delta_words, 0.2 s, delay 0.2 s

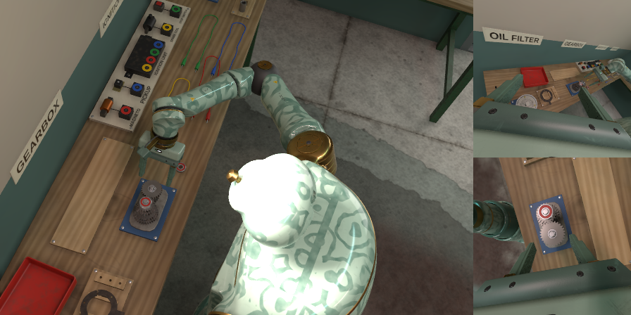R -43 1256 688, -12 94 -33, -95 0 32, 67. L -142 1006 176, -47 47 75, 75 -24 62, 110. Base. Camera 1378, 12 85 52, 99 -14 0

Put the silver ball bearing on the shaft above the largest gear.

R right 31 down 1 away 44 tipaway 1 cw 20 tipright 1 L right 0 B500500500
